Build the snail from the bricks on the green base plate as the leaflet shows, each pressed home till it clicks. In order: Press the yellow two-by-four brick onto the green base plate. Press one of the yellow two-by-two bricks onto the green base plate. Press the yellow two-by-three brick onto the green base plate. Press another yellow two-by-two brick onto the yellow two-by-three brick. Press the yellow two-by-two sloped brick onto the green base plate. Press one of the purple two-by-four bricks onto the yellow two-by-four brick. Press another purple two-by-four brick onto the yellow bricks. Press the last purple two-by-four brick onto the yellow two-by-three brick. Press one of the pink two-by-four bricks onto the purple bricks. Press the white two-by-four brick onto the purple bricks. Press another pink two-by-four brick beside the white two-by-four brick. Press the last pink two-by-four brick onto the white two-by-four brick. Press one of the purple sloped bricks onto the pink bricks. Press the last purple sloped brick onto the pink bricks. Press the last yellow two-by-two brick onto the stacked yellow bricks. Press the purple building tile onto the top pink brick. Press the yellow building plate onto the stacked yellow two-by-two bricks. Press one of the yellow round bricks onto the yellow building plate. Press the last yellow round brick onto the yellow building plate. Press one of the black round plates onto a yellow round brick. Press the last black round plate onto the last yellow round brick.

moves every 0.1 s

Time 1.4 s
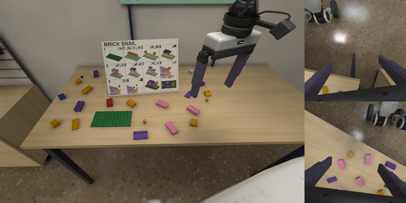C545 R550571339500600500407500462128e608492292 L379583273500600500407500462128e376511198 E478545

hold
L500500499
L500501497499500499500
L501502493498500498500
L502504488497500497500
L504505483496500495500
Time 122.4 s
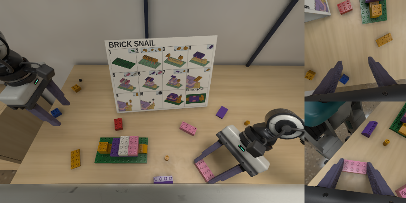C554 R546629273450582473454500589062e637549248 L422603314500600500500500400071e370526260 E500554

R498490502
R494480504500501500500
R479477508500504500500
R463478510500507500500
R453480512500508500500e486517536
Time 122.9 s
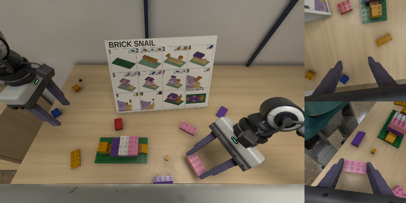C554 R534618276448583477460500592062e635551254 L422603314500600500500500400071e370526260 E500554

R450483512500509501500e480517541
R449485512500510501500
R448486511500510501500
R448486511500509500500
R449486512500509500500
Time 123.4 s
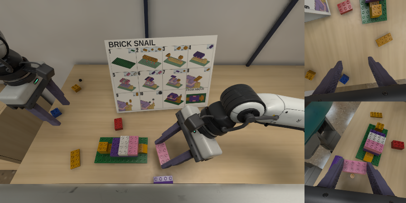C554 R509611282446583485474501597062e619561279 L422603314499600500500500400071e370526260 E500554

R449486512500510501500
R449487512500510501500
R449488511501509500500
R449490511501509500500e448500529
R453497510500509501500
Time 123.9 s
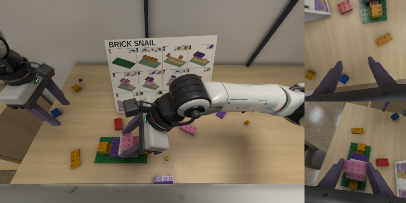C554 R478604289444583496493500600062e591565298 L422603314500600500500500400071e370526260 E500554

R460504509500508501500
R474511506500505501500
R486515504500503500500
R495512502
R499506500
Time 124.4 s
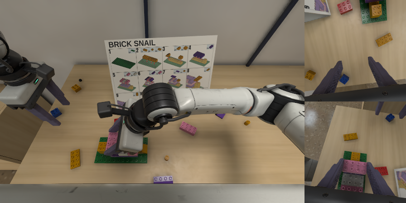C554 R467609291444583500500501600062e578568300 L422603314500600500500500400071e370526260 E500554

R500502500
R500501500
hold
hold
R500506500
R500511500
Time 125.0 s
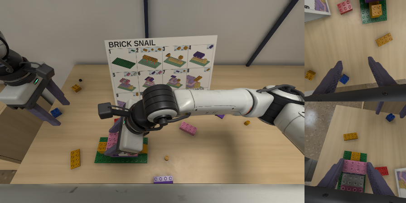C554 R467611291444583500500501600062e579569300 L422603314500600500500500400071e370526260 E500554

R501514500501500501500
R501513500
R501509500500500500500
R501505501
R501503501
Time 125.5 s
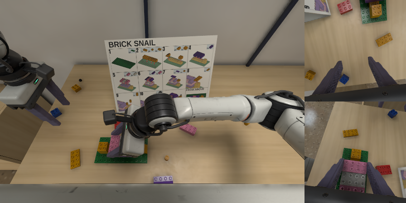C554 R468616291443582500500500600062e580572298 L422603314500600500500500400071e370526260 E500554

R500501501
hold
R499501500
R500501499
R501501499
R501501500
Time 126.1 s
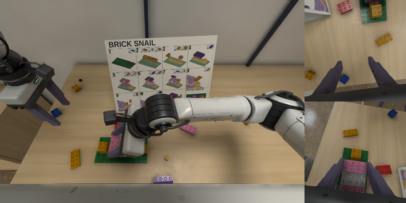C554 R468616291443582500500500600062e580572298 L422603314500600500500500400071e370526260 E500554

R501502501
R500505501
R500509500
R499513500
R499517500
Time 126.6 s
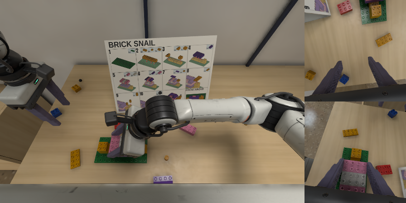C554 R467617292442582500500500600062e580573298 L422603314500600500500500400071e370527261 E500554

R499515500
hold
hold
R500508500
R500503500499500498510
R500501500
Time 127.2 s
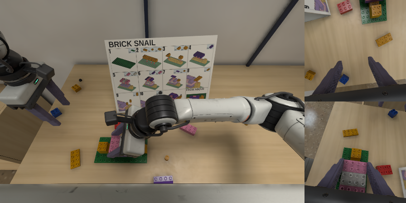C554 R467617291443582500500500600062e580573298 L422603314500600500500500400071e370526260 E500554

R500501500500500499500
hold
R500498500 L501499500500500499500
R501489500 L505492503500498499500
R504480501500499500500 L509484508500494498500
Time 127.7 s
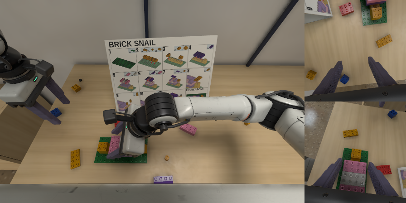C554 R468614291443582500500500600072e580572298 L423601315501600500503500400071e370526261 E500554

R518482506500494499500 L515480512500489497500
R532490510500488498513 L520480515501485496500
R539496511500484498500 L523480518501483496500
R540501511500482497500 L524481519501482495500
R540504512501482497500 L524483519501482495500
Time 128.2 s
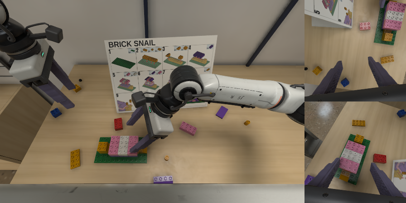C554 R486611297448584486474500597085e594564297 L434590324508600503532500405071e375521268 E500554

R540506512501482497500 L524483520502482495500
R541507512501482497500 L524483520503482495500
R541507512501482497500 L524484520503482496500
R541507512502482497500 L524484520503483496500e514487514
R541507513502482497500 L524483521503483496500
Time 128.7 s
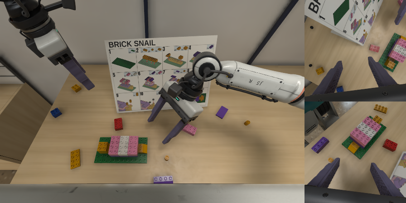C554 R509614303459587473444499583085e604560292 L448581335514598511562500422071e382516277 E500554

R541507513502482497500 L524483521503482496500
R541507513502482497500 L523484521504482496500
R542507513502482497500 L523483521504482496500
R541508512502482498500 L523483521504483497500
R536509511502484498500 L523483521505483497500
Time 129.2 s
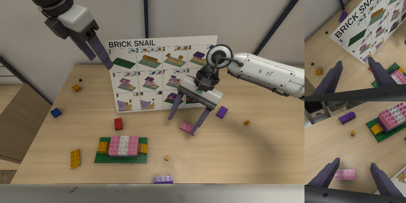C554 R531618310473590464420500559085e609557290 L461571347514596522585500447071e391509284 E500554

R530510510502488498500 L523483521505482497500
R521509507502492499500 L523483521505482498500
R514509504501496499500 L523483521505482498500e527483511
L522484521505482498500
R501502500 L521483521505482499500
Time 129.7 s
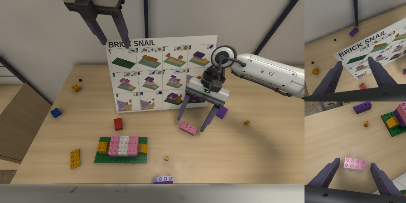C554 R540622313478591463414500551085e611557289 L473562358508593535598500479071e405501291 E500554

R500500500 L521484520505482499500
L522485520505483500500
L520486519505485500500
L518489517504488500500
L514494513503492500500
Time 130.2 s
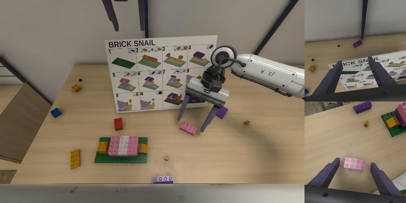C554 R540622313479591464414500551085e611557289 L484555368497591542600500507071e423496296 E500554

L512499510
L507501505501499500500
L502500502
hold
hold
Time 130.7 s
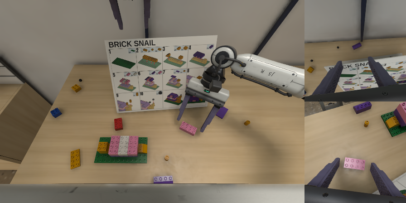C554 R540622313479591464414500551085e611557289 L486555370496590543600500509071e428496297 E500554

R499507498
R498513496
R498515496
R499513497
R499509498
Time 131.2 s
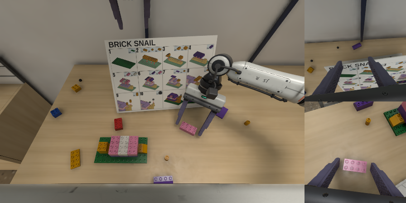C554 R539628311479591463414500551085e611559288 L486555370496590543600500509071e428496297 E500554

R499505499
hold
hold
R500500500500499500460
R500500500500499500460
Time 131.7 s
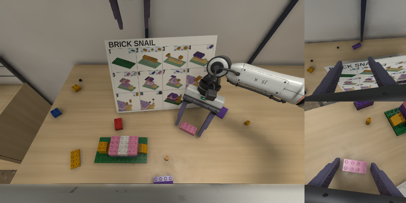C554 R539629311479591463413500550085e610560288 L486555370496590543600500509071e428496297 E500554

R500500500500500500460
hold
R500500500500500500460
R500500500500500500490
R500500500500500500490
R500500500500500500490
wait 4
R499490501500501500500 L493494505501502500500
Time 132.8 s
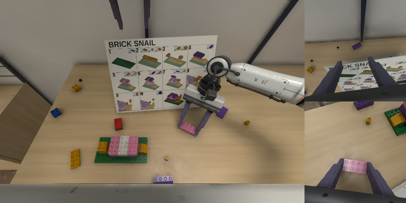C554 R539629311479591463414500550062e610560288 L486554370496590544600500508071e428496297 E500554

R495480501500502500500 L485489512503504500485
R484477497500507500500e500490504 L475491521505509500500
R472479492500513500500 L467497528508513500500
R466482490500516500500 L463503531509514499500
R465484489499517501500 L463506531509515499500
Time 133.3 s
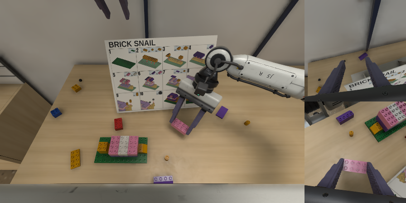C554 R526618308472591469426500567062e610557290 L470552384507584554599500488056e414500295 E500554

R465486488499517501500 L465512531509515498500
R464487488500517500500 L467519529510515498500
R464487489500517500500 L470528525510515497500e470527493
R464487489500517501500 L476534521509515497500e474531493
R465487488500517501500 L481539518509515496500e478537496
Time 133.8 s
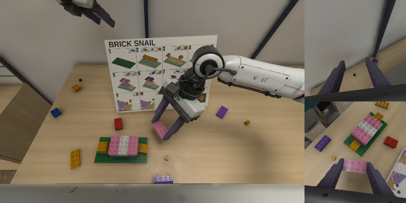C554 R507610302463591480451500587062e604556294 L454566398528573562591499460056e397515292 E500554

R465488488500517500500 L486543514509515496500
R465488488499517500500 L490545510509515495500
R465489488499517501500 L493547508508516495500
R464491489500517501500 L495547508508515495500
R465494489500517500500 L498547507508515494500
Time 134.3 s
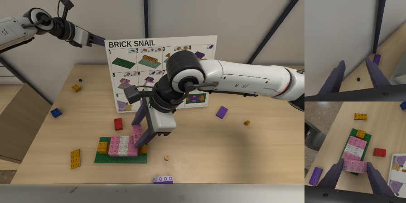C554 R489605296459591491478500598062e591556301 L450589403550561561578499437056e392540291 E500554

R468499489500515500500 L505547506508515494500
R473504491500513501500 L512547504507515494500
R481510494500510501500 L525541502505510496500
R489513496500506500500 L536534501503505498500
R495510498500503500500 L540527501
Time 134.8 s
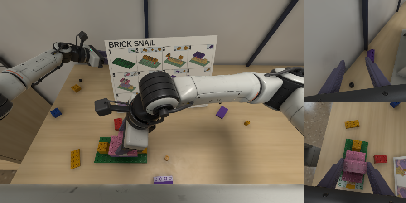C554 R476609291458591500500500600062e578559304 L462614405568550554562499422056e406562295 E500554

R499505499 L537524500
L530519500
L523514500
L514508500
L507504500
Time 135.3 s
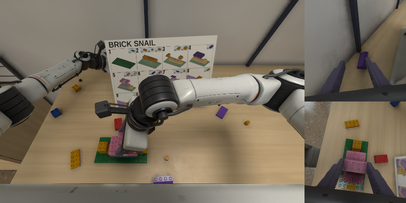C554 R476609291458591500500500600062e577560304 L475622405568550554563500422056e415567297 E500554

hold
L501500500
hold
hold
R500505501
R500508501
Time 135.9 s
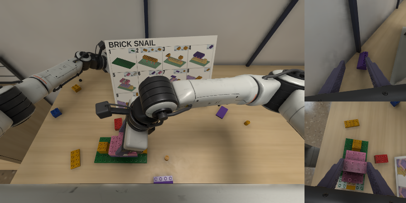C554 R476610291458591500500500600062e577560304 L475622405568550554563500422056e415567297 E500554

R500507500
R500505500 L500500500
R500503499
hold
hold
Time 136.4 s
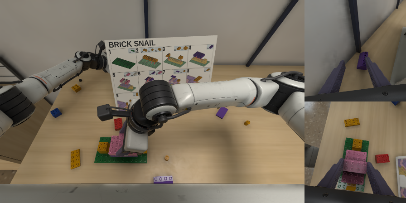C554 R476612291458591500500500600062e578561304 L475622405568550554563500422056e415567297 E500554

R501501501
R500501501
R499501501
R499501500
R499502499
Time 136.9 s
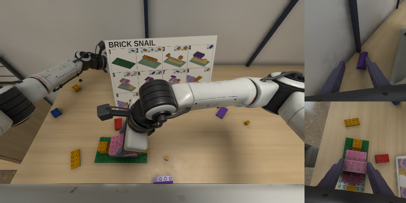C554 R476612291458591500500500600062e578561304 L475622405568550554563500422056e415567297 E500554

R499505499
R499509500
R499513500
R499517500
R499515500
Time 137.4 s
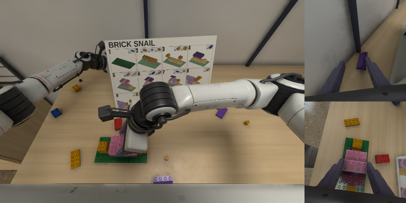C554 R475614292457590501500499600062e578562304 L475622405568550554563500422056e415567298 E500554

hold
hold
R500508500
R500502500499500499510
R500501500499500499509
hold
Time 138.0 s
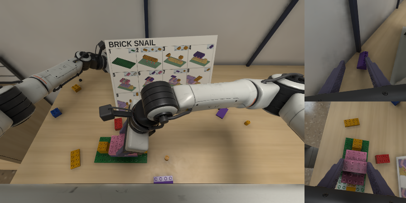C554 R476613291457590500500500600062e578562303 L475622405568550554563499422056e415567297 E500554

hold
R500498500 L501501500
R501488500 L506504498
R502479499500499500500 L511508496
R507481494500493500500 L513512497
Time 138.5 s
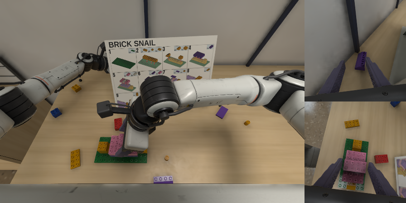C554 R476610291457590500500500600071e578560304 L477623404568550554563499422056e416568297 E500554

R513487490500486500500 L512513500
R515492489500483500500 L510511501
R515496488500482500514 L508509502
R515498488500482500500 L505507502
R516499489500482500500 L502504501500500501460
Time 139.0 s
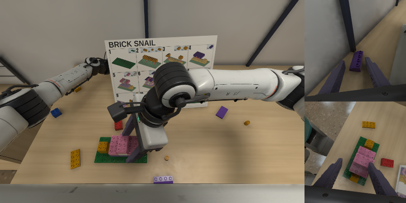C554 R484604285459590487470500595071e585557303 L483629404568550554563499422056e423570298 E500554

R516500488500482499500 L500502501500500500460
R516500488500482499500 L500500501501500500460
R517500489500482500500e508495498 L500500500500500500460
R517501489500482500500 L500500500500500500490
R516502488500482500500 L500500500500500500490
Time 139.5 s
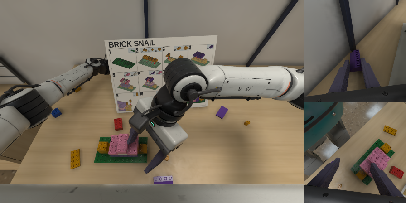C554 R493604279466591475439499579085e590555302 L483629405568550554563500422031e424571298 E500554

R516503488500482500500 L500500500500500500490
R516504488499482499500
R516505489499482499500 L500500500
R516506489500482500500
R515507489500482500500
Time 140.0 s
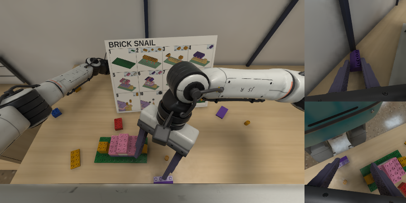C554 R501606273476590465418500557085e592556301 L483629405568550554563500422031e424571298 E500554

R514509490500482500500
R512511490500482500500
R512513490500482499500
R510514491500482499500
R508515493500482500500
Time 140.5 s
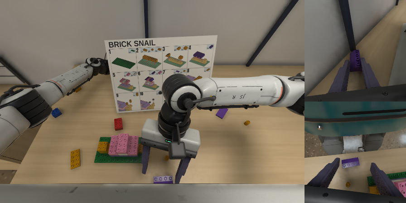C554 R509613267491590458402500522085e589559301 L483629405568550554563500422031e423571298 E500554

R507515494500483500500
R506514495501485500500
R504513496501487500500
R502512496500491500500
R501511497500495500500
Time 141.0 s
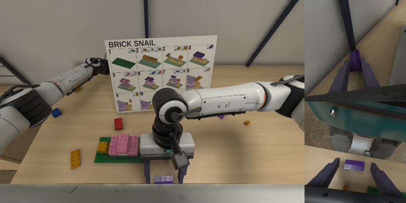C554 R511620264502591458400500495085e585562301 L483629405568550554563500422031e423571298 E500554

hold
hold
R500500500500500500500
hold
R500501500 L499499500
R499507499 L493493499
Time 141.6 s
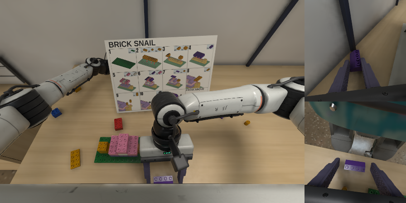C554 R511622264503591458400500494085e584563301 L483629404568550554563500422031e423571298 E500554

R499513497500501500500 L485487499
R499515497 L473485498
R500513497 L464487496
R500509498 L458491495500500500500
R500505499500500500460 L457495493
